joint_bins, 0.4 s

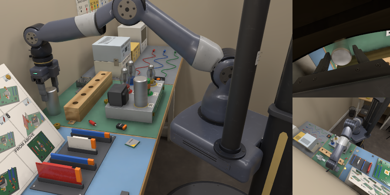R joints -38 64 37 0 79 5, 563 397 86, 1 1 -100, 54 -84 0, 66. Torso joints 461. Base. Camera -297 705 517, 64 -60 -48, -69 -72 -2

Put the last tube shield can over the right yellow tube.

128 129 127 128 129 128 91 128 128 128 128
